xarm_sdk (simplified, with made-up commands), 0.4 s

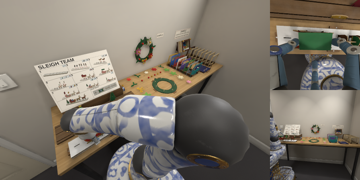R 328 126 101, 32 -8 -95, -47 -88 -9, 86, tips 0 -53 146, 46 28 147, -40 23 146. Base. Head -38 42. Camera 6 100 613, 59 -46 -67, -61 -79 0
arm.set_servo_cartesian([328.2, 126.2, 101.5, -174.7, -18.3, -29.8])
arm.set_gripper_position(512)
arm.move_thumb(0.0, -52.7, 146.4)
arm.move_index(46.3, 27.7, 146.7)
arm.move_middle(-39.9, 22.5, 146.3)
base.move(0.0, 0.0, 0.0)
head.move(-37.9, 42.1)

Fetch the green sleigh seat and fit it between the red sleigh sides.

arm.set_servo_cartesian([328.9, 126.0, 93.1, -174.9, -18.5, -29.6])
arm.set_gripper_position(423)
arm.move_thumb(0.0, -50.5, 146.3)
arm.move_index(44.2, 24.6, 146.7)
arm.move_middle(-39.7, 22.3, 146.3)
